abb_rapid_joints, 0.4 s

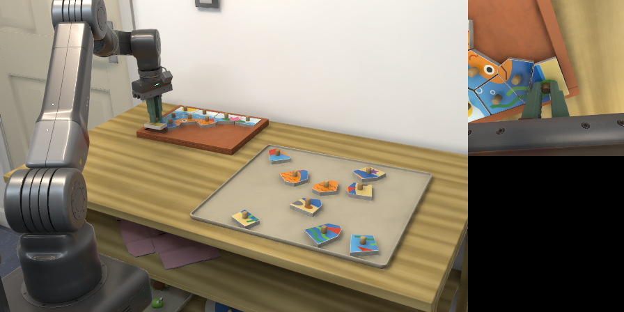R joints -28 60 46 0 74 132, 691 265 54, 0 0 -100, -97 24 0, 11. Torso joints 408. Base. Camera -525 -791 683, 76 49 -44, 52 -85 -5
MoveAbsJ [-28.2,60.0,46.2,-0.1,73.7,132.0], vmax, fine, tool0;
g_MoveTo 11.2;
Set_torso [408.4];
Set_base [0.0,0.0,0.0];

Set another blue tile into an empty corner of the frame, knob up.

MoveAbsJ [-28.2,60.7,46.8,-0.1,72.4,132.1], vmax, fine, tool0;
g_MoveTo 7.3;
Set_base [0.1,-0.1,0.0];
